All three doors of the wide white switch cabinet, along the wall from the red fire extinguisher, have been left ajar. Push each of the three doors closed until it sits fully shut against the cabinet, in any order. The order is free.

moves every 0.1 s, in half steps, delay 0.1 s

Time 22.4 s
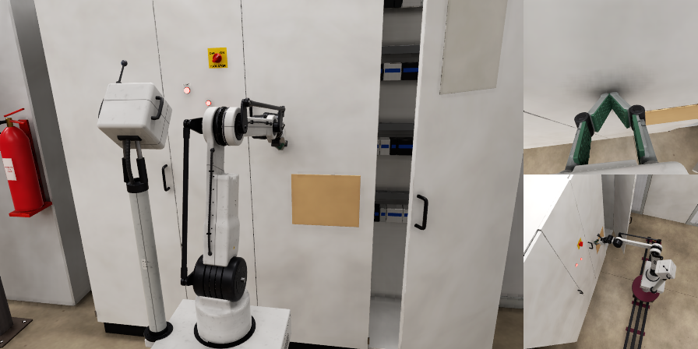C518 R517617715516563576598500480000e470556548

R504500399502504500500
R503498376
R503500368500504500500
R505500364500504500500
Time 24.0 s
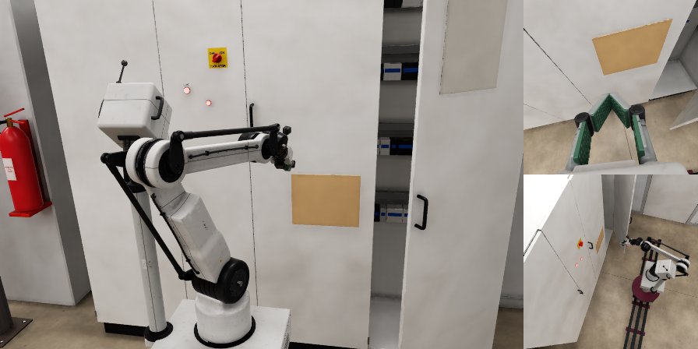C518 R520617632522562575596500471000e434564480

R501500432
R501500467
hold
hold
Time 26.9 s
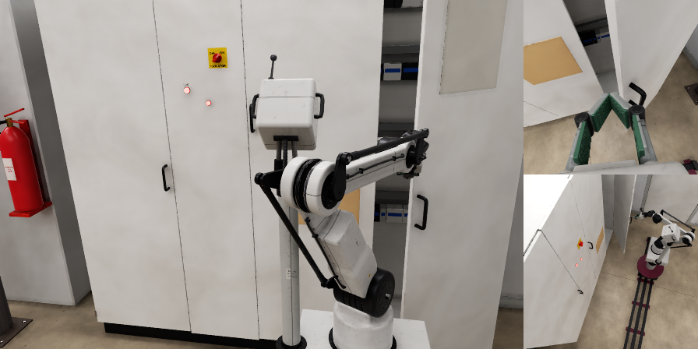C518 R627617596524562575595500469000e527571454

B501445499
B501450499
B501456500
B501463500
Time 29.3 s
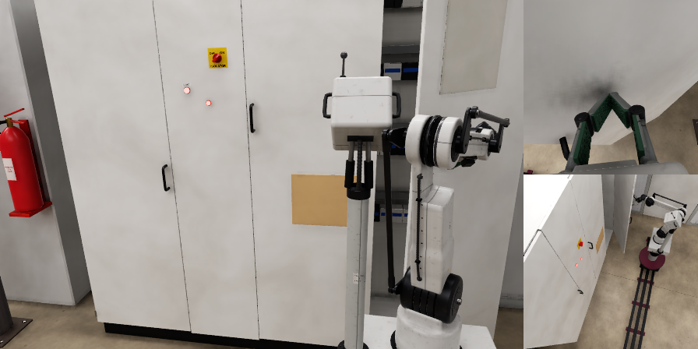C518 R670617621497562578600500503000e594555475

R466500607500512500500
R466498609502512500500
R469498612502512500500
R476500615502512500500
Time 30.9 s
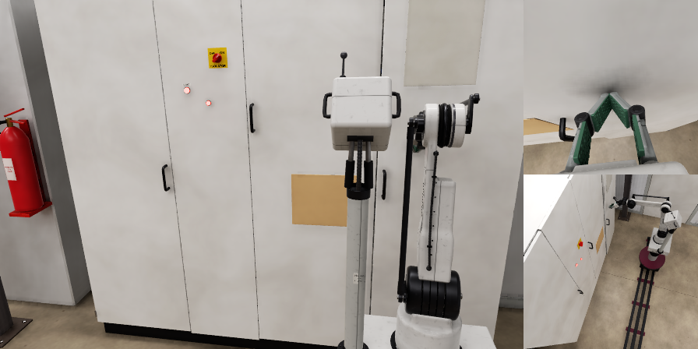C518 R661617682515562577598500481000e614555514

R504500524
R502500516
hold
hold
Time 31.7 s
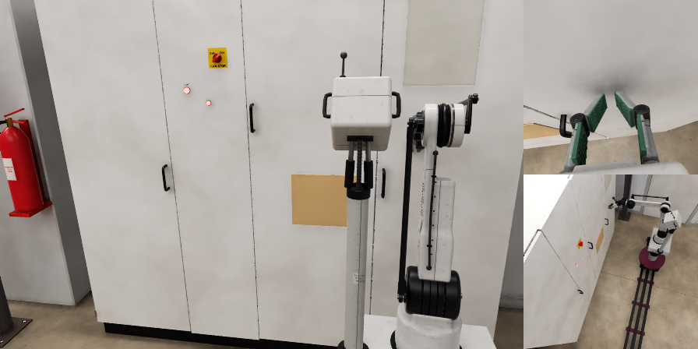C518 R660617681516562577598500480022e614555515

R475500387500500500540
R475500383500500500540
R476500380500500500540
R476502382498500500540
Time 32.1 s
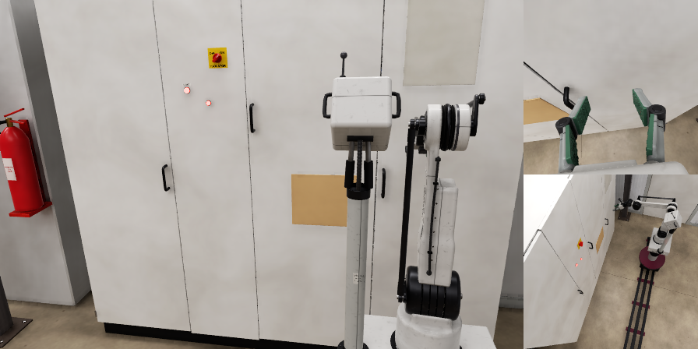C518 R656617662516562577598500480072e609553498

R477500394498500500540
R481502412498500500533
R487502444
hold
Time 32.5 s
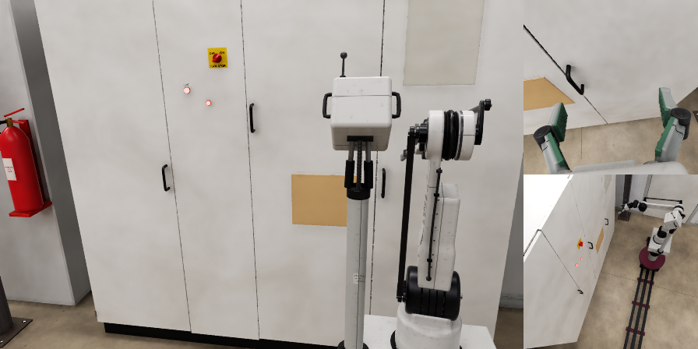C518 R653617644516562577598500480126e603553480

hold
R500500500
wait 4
R498500500
hold
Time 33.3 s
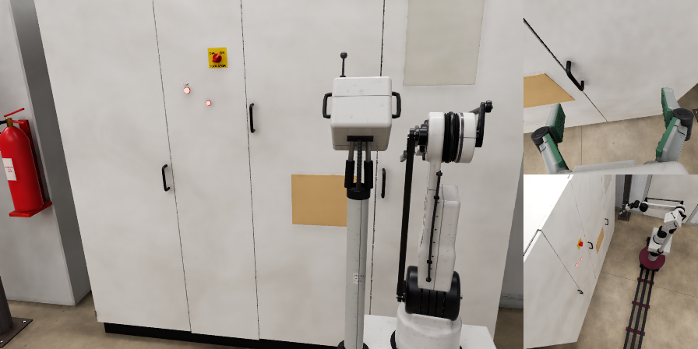C518 R652617642516562576598500480126e602554476

hold
hold
hold
hold
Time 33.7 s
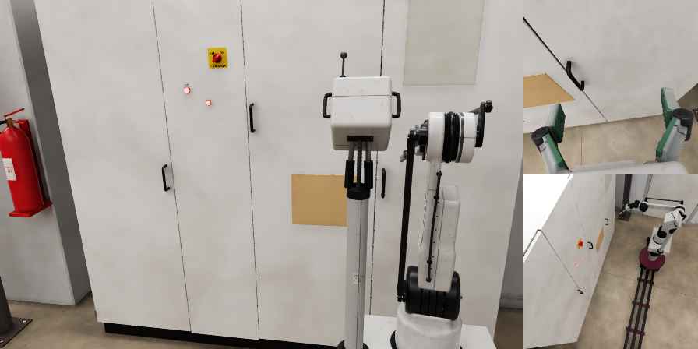C518 R652617643516562576598500480126e602554476

hold
hold
hold
hold
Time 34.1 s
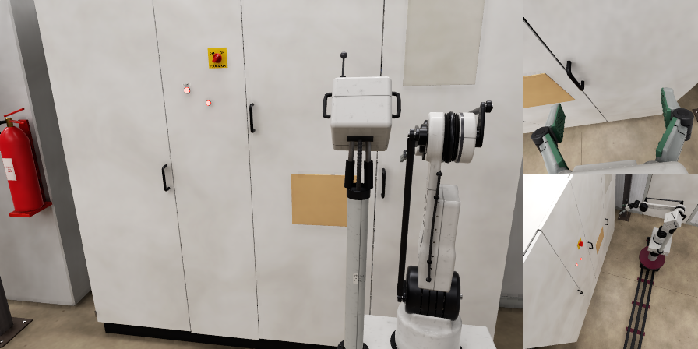C518 R652617643516562576598500480126e602554476

done
